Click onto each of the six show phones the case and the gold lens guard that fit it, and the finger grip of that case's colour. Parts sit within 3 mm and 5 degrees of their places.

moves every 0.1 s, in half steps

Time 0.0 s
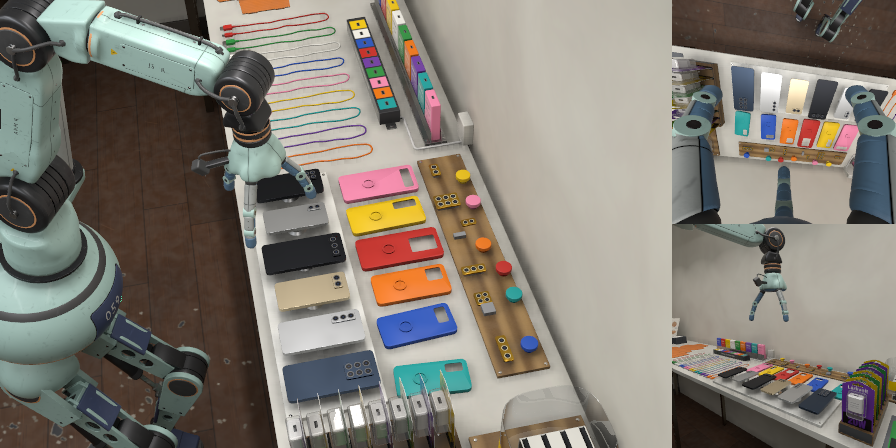C546 R451777529500600500520499598142t500418647i571541647m429541647e368703555

hold
B502502503
B508507512
B517515525
B525522536
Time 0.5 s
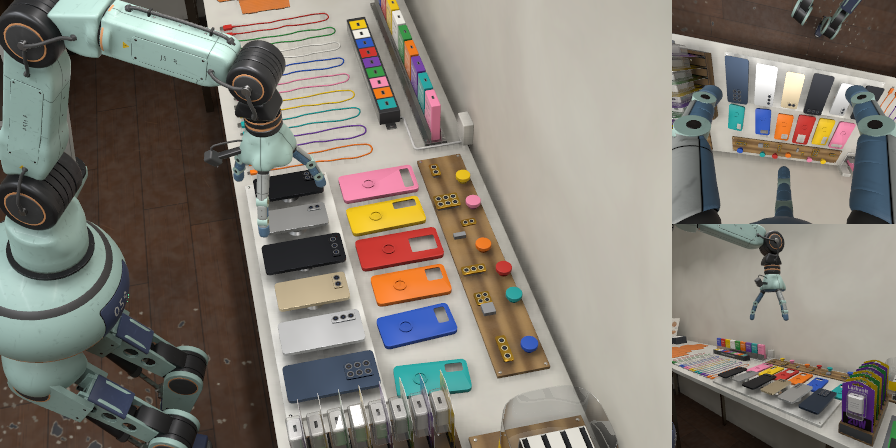C546 R458777538501600501515499599142t500418647i571541647m429541647e372703558

B530528545
B534532551
B536535555
B536535556
B534533553
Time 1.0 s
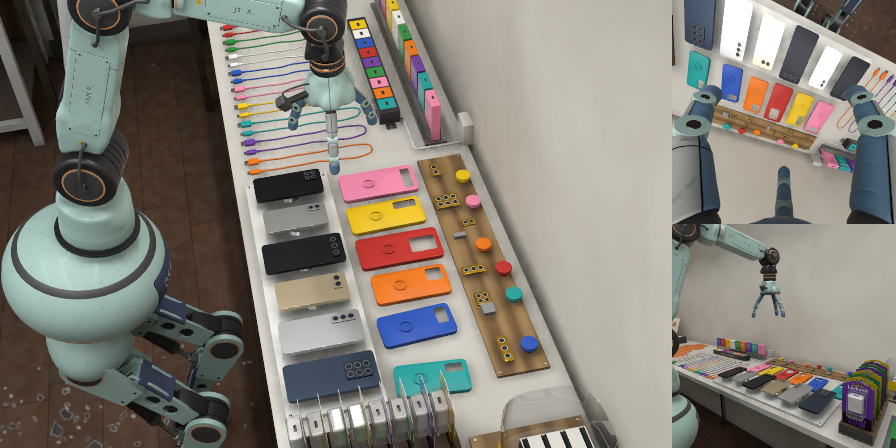C546 R482777576500600500495500600142t500418647i571541647m429541647e393703577

B531529546
B526524539
B519517529
B512510518
hold
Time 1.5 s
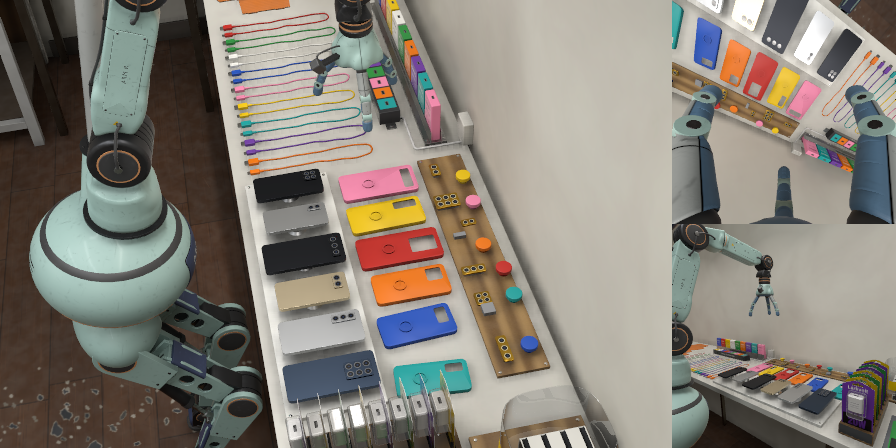C546 R492777599500600500484500599142t500418647i571541647m429541647e405703592

hold
hold
hold
hold
hold
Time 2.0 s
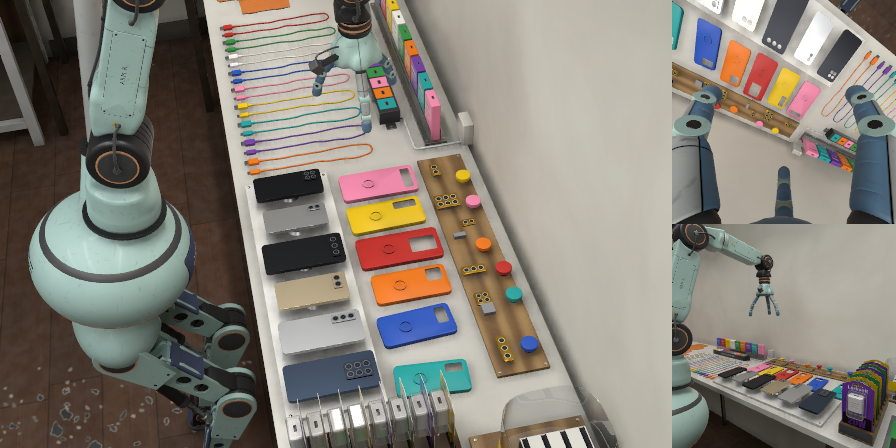C546 R492777598500600501484500599142t500418647i571541647m429541647e405703592

hold
R500486500t500502500i498499500m502499500
R502476498i501500500m499500500
R506488496t500499500i501501500m499501500
R512512494i501501500m499501500
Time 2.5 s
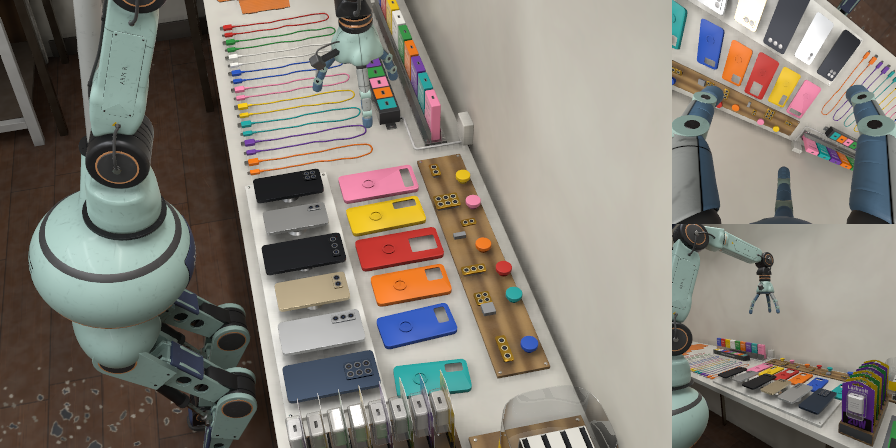C546 R493775597500600501484499599142t500419647i571541647m429541647e405703592

R518546491
R522574489
R526590487
R525596485
R525600485
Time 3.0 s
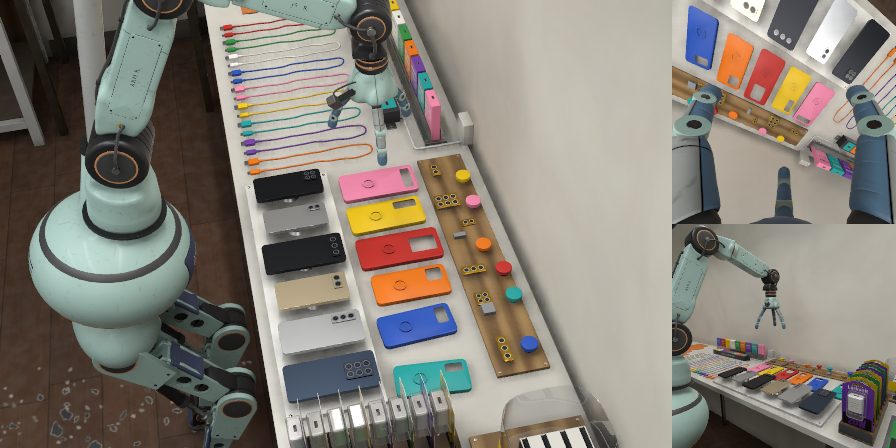C546 R499797594500600501484499599142t500418647i571541647m429541647e414706592

R525600485
R525600485500498498500
R525600485
R526600487
R526598487
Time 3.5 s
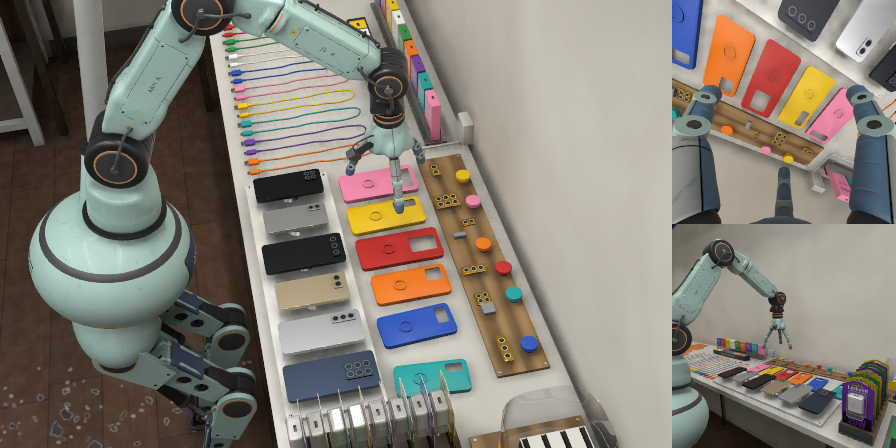C546 R506824590500600501483499599142t500418647i571541647m429541647e430714591

R526600487
R525600485
R524596487
R520586489t500506500i495497500m505497500
R514564491t500512500i489494500m511494500
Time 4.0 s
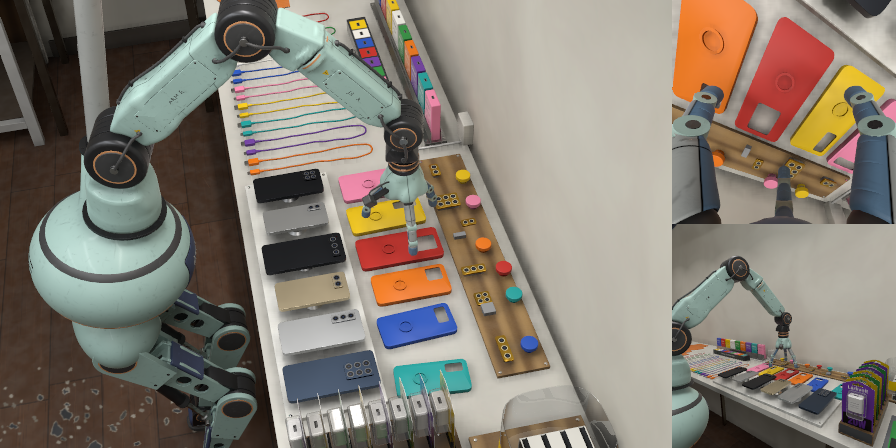C546 R512850586500600500483499599141t500422647i568539647m432539647e446728590

R508536496t500511500
R502518498t500504501i496497501m504497501
R500510500t500517503i477486503m523486503
Rt500499499i498499499m502499499
Rt500497498i503502498m497502498
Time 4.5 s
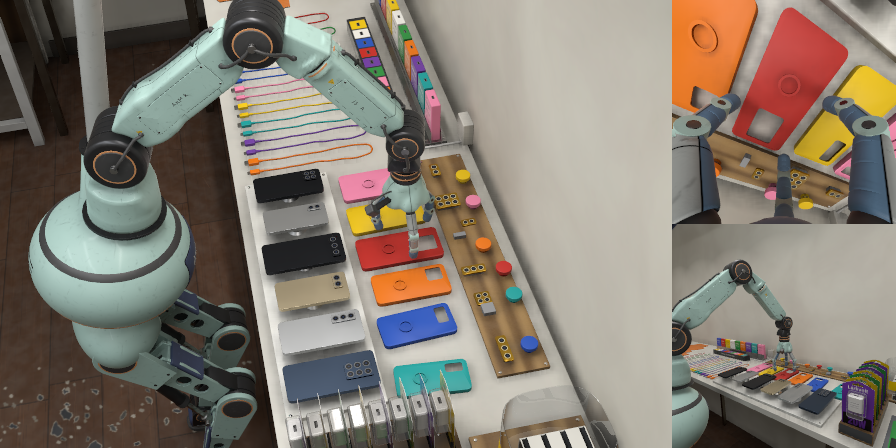C546 R512854586500600500483500599108t500434648i552530649m448530649e449731589

R500500500t500500499i499499499m502499499
Rt500500499i505503499m496503499
Ri504502499m496502499
hold
hold
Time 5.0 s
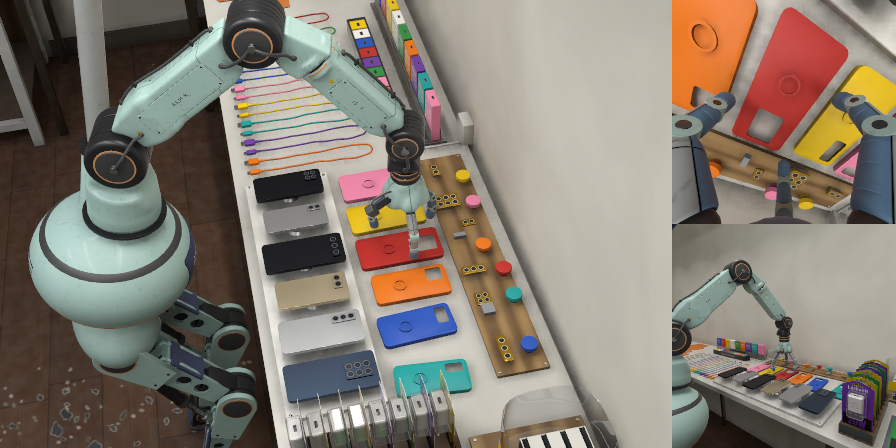C546 R512854586501600500483500599120t500432646i559534647m441534647e449731589

hold
R496506500498498502500
R490512498
R488518498
R490520498
R492522500
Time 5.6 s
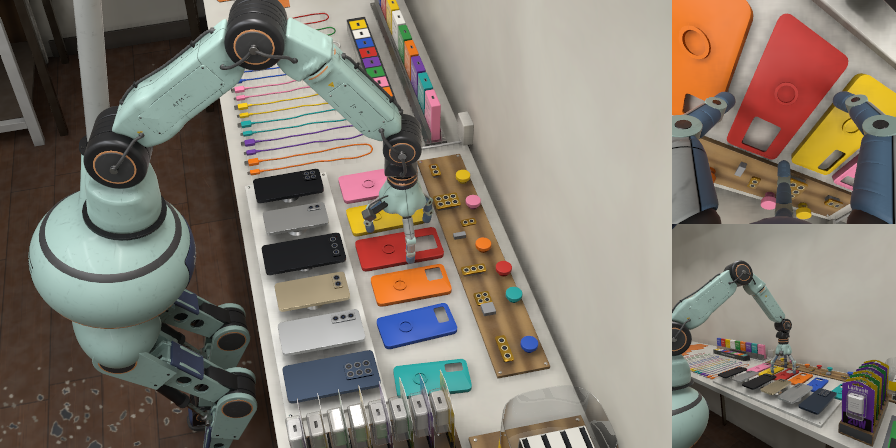C546 R510858585500600500482500598120t500432646i559534647m441534647e449732589

R498522500t500508500i495497500m505497500
R500518500t500514500i490494500m510494500
R500512500i490494500m510494500
Rt500499501i499499501m502499501
Rt500502501i495496501m505496501
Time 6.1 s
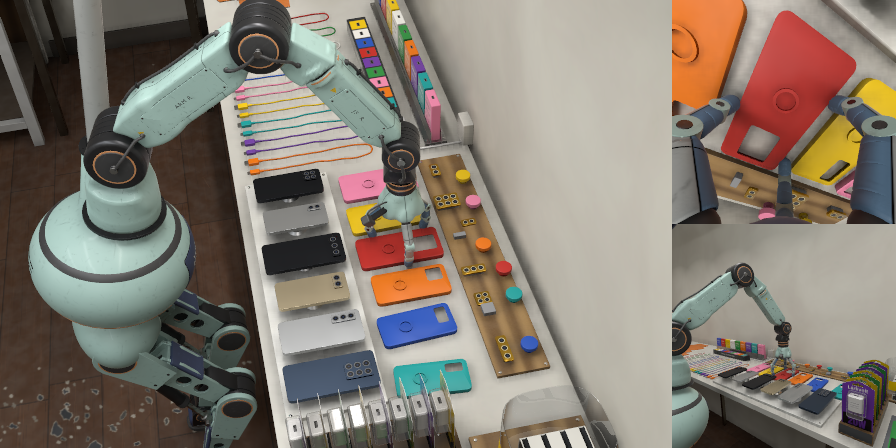C546 R510861585500600499482501598109t500437646i553532646m447532646e451734589

Rt500505501i494495501m506495501
Rt500508500i492494500m508494500
Rt500510500m508494500
R500500500t500510500
R500488498t500509500i495494500
R498472494m506493500
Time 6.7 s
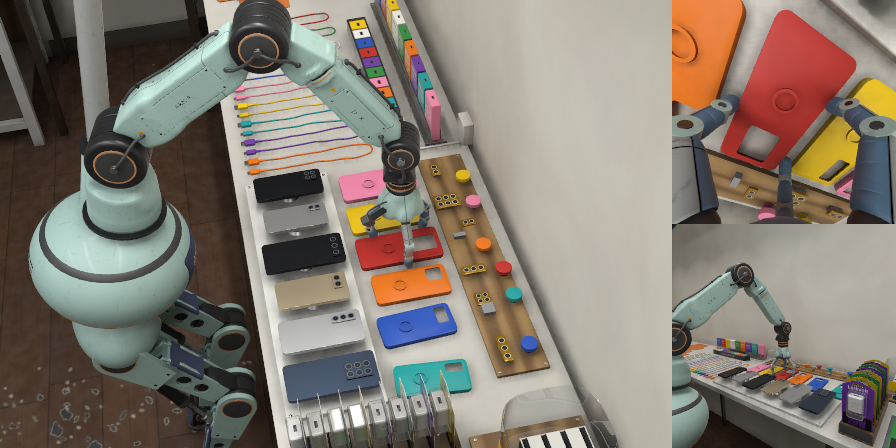C546 R510861585500600499483500598105t500438647i550531647m449531647e451733589

R493448482
R485432467
R476438441
R467454417
R462474403i496493501m504493501
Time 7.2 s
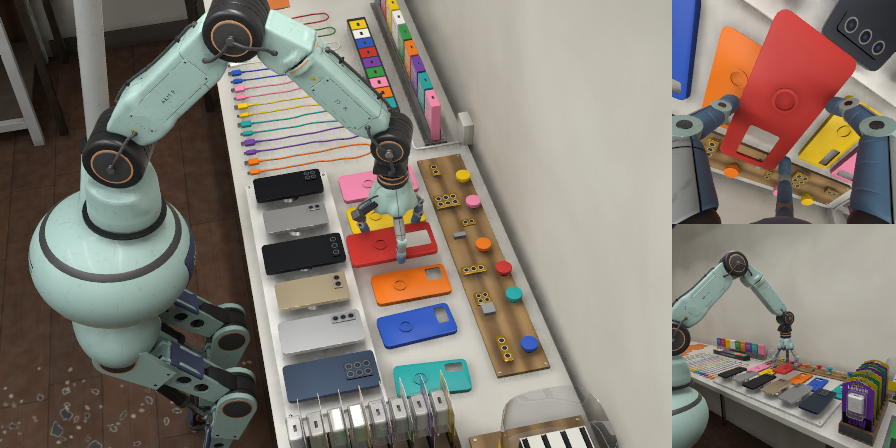C546 R505846573500600500482500598105t500437646i550531647m450531646e441724584

R460488399
R460496399
R460496399
R460496397
R460496399
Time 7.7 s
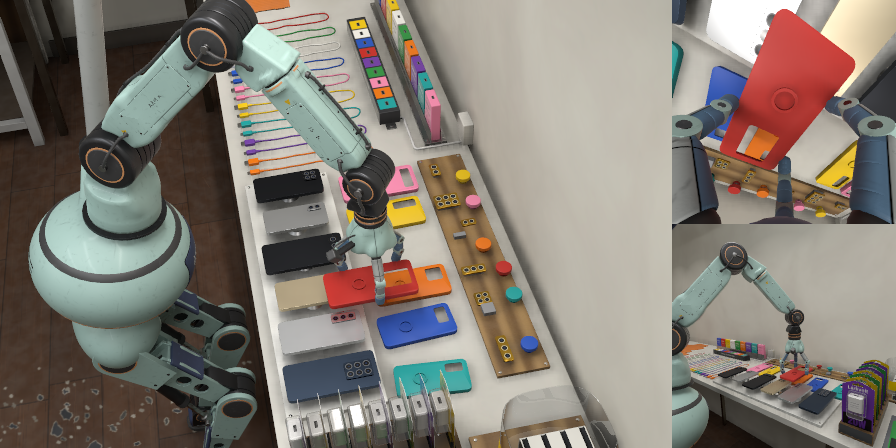C546 R494844545500600500482500598105t500437646i551530647m449530647e436721573

R460496399i497493500m504493500
R460496397
R460498399
R460500399
R462504403
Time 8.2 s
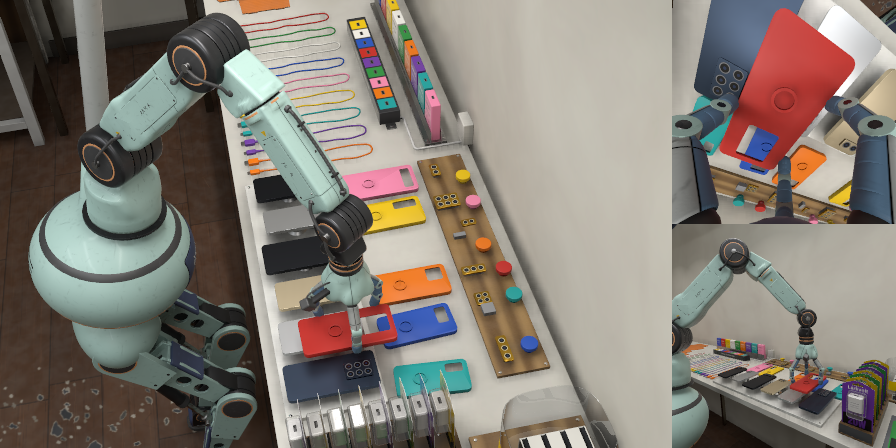C546 R482843517500600500482500598105t500436646i551529647m449530647e433722560

R465510411
R475514435
R486514460
R493510482
R498504494m503492500
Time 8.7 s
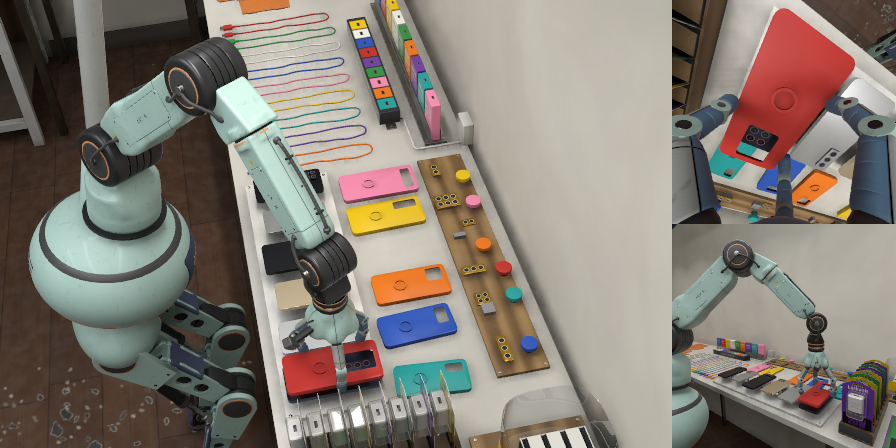C546 R476846501500600500482500598105t500436646i551529647m449530647e432726551

hold
R500502500
hold
hold
hold
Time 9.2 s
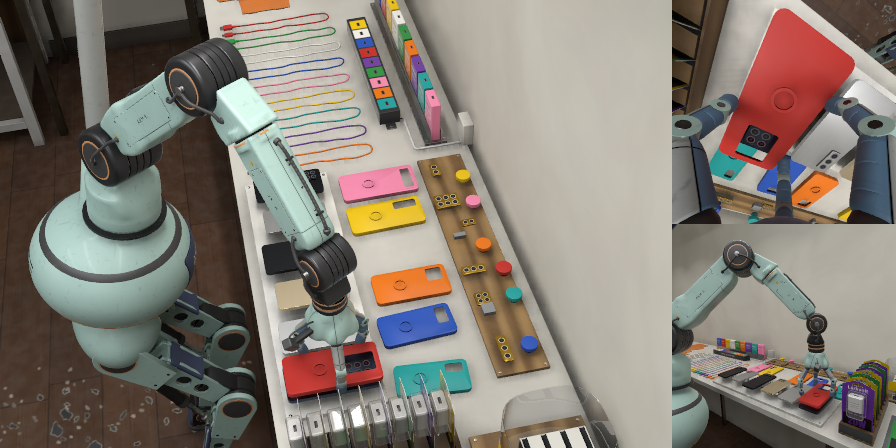C546 R476847501500600499483501598105t500436646i551529647m449529647e433726551

R498510500
R496520500
R496520500502500500500
R496516498
R498512498
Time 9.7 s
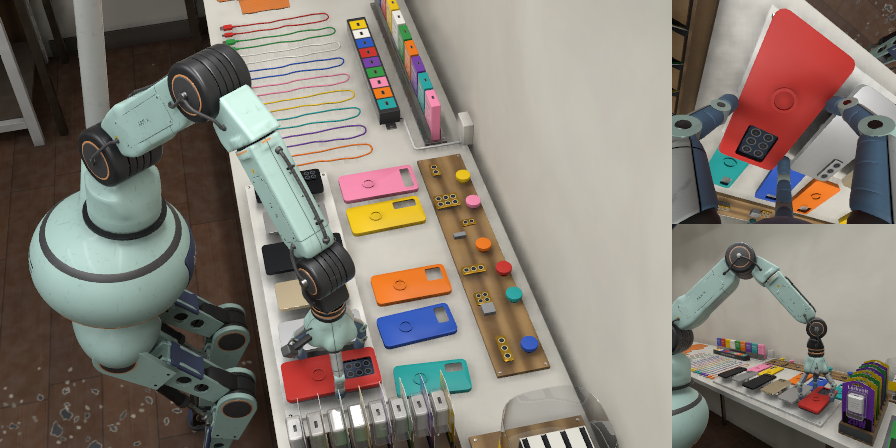C546 R475851501500600500482500598105t500436646i551529647m449529647e434728550

R500510500t500508501i498495500m503495500
R500510500t500503500i500498500m501498500
Rt500499500i501501500m499500500
Rt500497500i503501500m497501500
Rt500495500i505502500m495502500
R500496500t500495500i508504500m492504500
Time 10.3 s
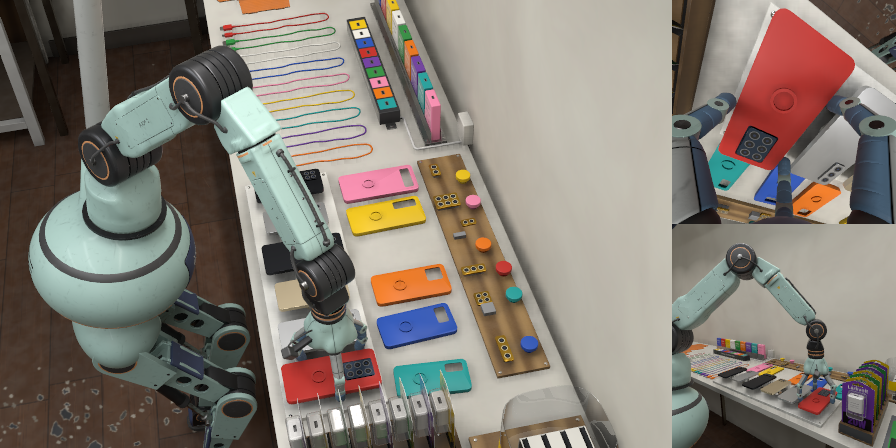C546 R475852501500600500482500598112t500433646i553531647m446531647e434729549

R498488498t500502500i502501500m498501500
R492482494
R488482490t500505501
R492488492
hold
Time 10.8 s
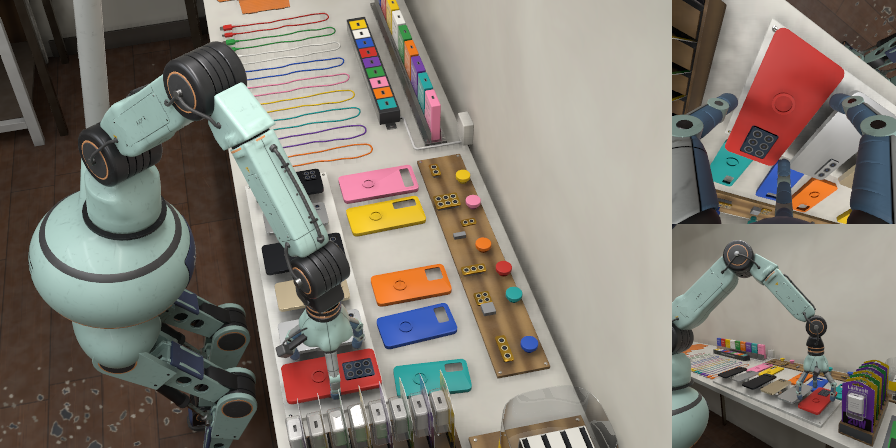C546 R473848500500600500482500598113t500435647i556532647m444532647e432727550

Rt500501500
Rt500504500i496498500m505497500
Rt500510500i491495500m510494500
Rt500510500i491495500m510494500
Rt500508500i491494500m509495500
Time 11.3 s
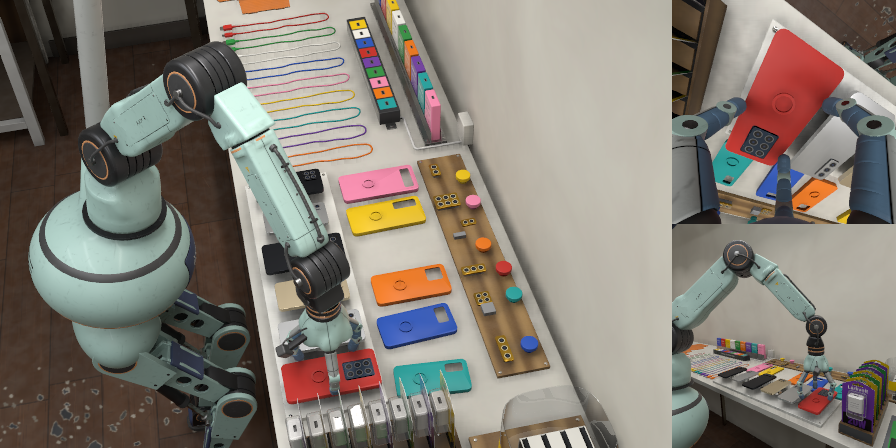C546 R473848500500600500482500598093t500446647i547528647m453527647e432727550

Rt500505500i497498500m504498500
Rt500504500i497498500m503498500
Rt500496500i497498500m504498500
Rt500501500i489494499m510494499
Ri498499500m502499500
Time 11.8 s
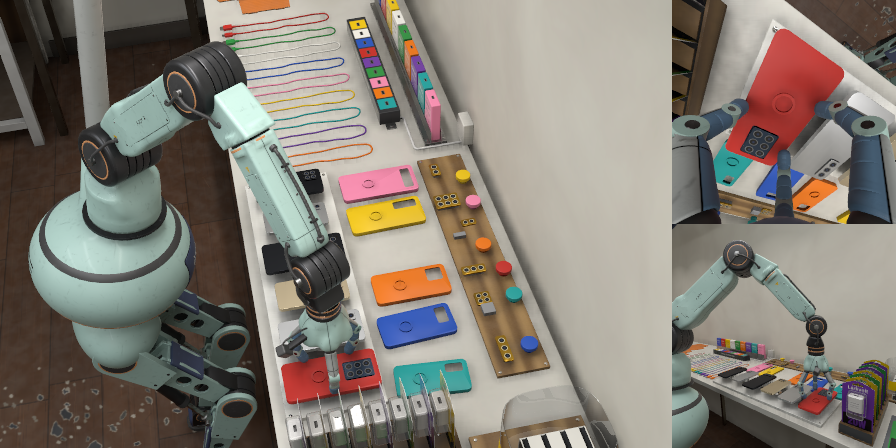C546 R473848500500600500482500598078t500448647i539522647m462522646e432727550

Rt500508499i496498499m504498499
R500502500t500502500i504502500m495503501
R500510500m496502500
R500518500
R500520500
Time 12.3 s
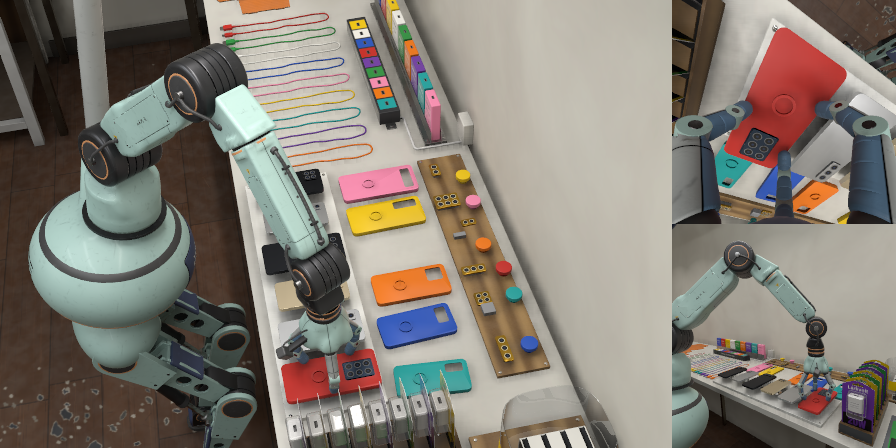C546 R473850500500600500483500598080t500452647i541524646m459524646e432727549

R500526500i501501500
R500530500m498501501
R500534500t500499500i501501501
hold
R500534500i502500502m497500502
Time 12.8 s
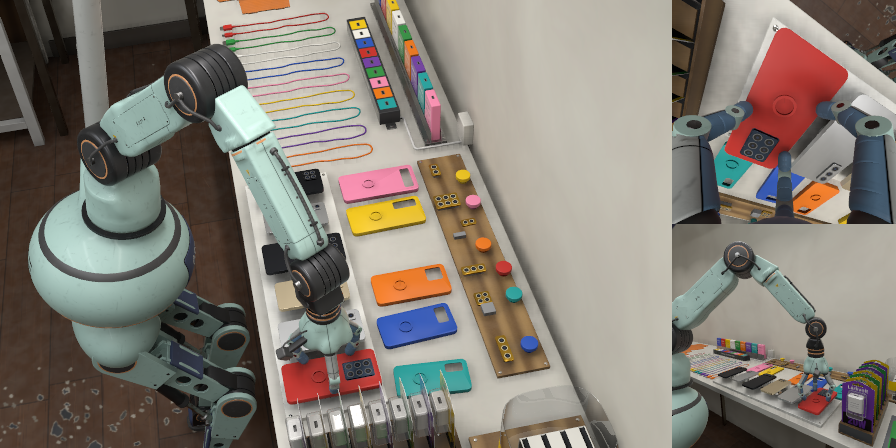C546 R474850499501600500483500598080t500452646i542525645m459525645e433728549

hold
Rt500498501
Ri502500503m496500503
hold
R500530500t500495501i504501503m493501503
R500516502i505502503
R500498508t500494500i506502502m492502502
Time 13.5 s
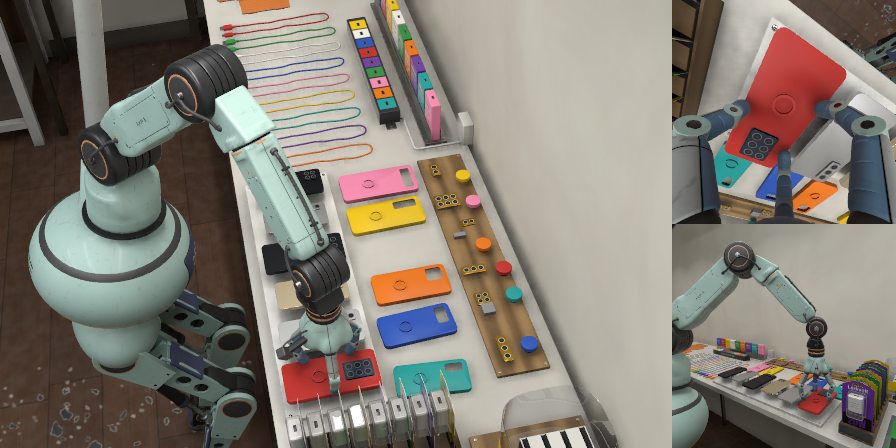C546 R474850500500600501483499598082t500448647i542523648m459524647e433728549

R505480528t500498500m491502502
R510464552t500496500i508505500m489505500
R515468577t500485499i514509498m487509498
R520482595t500486500i511507498m491508498
R522492601
